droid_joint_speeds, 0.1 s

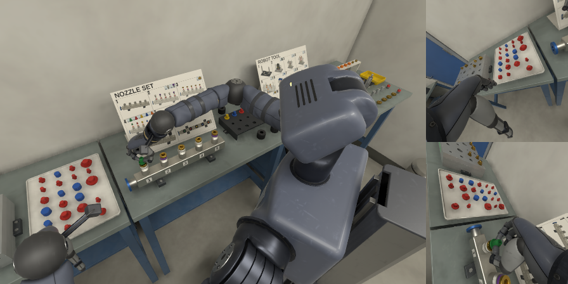R joints 91 16 -88 94 59 -73 62, 572 53 128, 0 0 -100, 94 34 0, 4, tips 18 32 107, 18 58 109, 6 44 65, -10 42 57, -22 41 52. L joints 23 65 4 121 64 -94 26, 471 389 168, 0 0 -100, -100 0 0, 96, tips 15 12 123, 21 -106 124, 4 -106 125, -13 -107 122, -28 -104 102. Torso joints 642. Base. Camera 56 359 761, 39 -60 -70, -83 -56 1

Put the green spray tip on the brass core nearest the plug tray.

[-0.04, 0.01, -0.02, 0.03, -0.04, 0.02, 0.03, 1.00, -0.009, -0.010, 0.002, 0.000, 0.000, 0.000, 0.000, 0.000, 0.000, 0.000, 0.000, 0.000, 0.000, 0.000, 0.000, 0.00, 0.00, 0.00, 0.00, 0.00, 0.00, 0.00, 0.00, 0.000, 0.000, 0.000, 0.000, 0.000, 0.000, 0.000, 0.000, 0.000, 0.000, 0.000, 0.000, 0.000, 0.000, 0.000, 0.000, 0.000, 0.000, 0.00]
